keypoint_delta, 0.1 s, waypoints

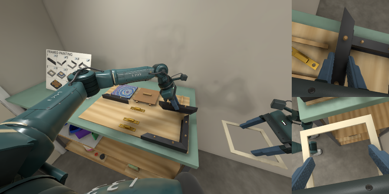R 395 363 209, -47 87 16, 33 0 94, 105. L 162 371 397, 49 85 -17, -32 -1 -95, 24. Base. Camera 462, 0 62 78, 100 0 0

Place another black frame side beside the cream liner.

R500500500498499497501499505 L478509509503500509497500495 B500500500
